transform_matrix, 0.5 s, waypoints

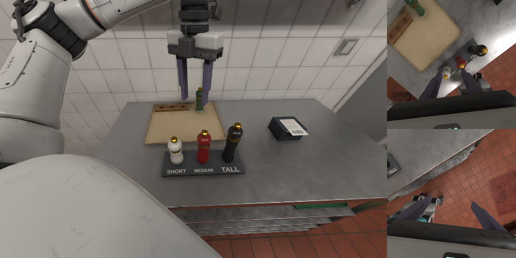R 396 -351 325, 0 0 -100, 0 -100 0, 128. L 433 258 298, 0 0 -100, 10 -100 0, 60. Base. Head 36 43. Camera 137 48 504, 59 43 -68, 59 -81 0
right matrix: 1.000 0.000 0.000 0.396 0.000 -1.000 0.001 -0.351 0.000 -0.001 -1.000 0.325; gripper: 0.128
left matrix: 0.995 0.097 0.002 0.433 0.097 -0.995 -0.002 0.258 0.001 0.002 -1.000 0.298; gripper: 0.060
base: 0.000 0.000 0.000
head: 0.625 0.752

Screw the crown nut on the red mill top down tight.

done
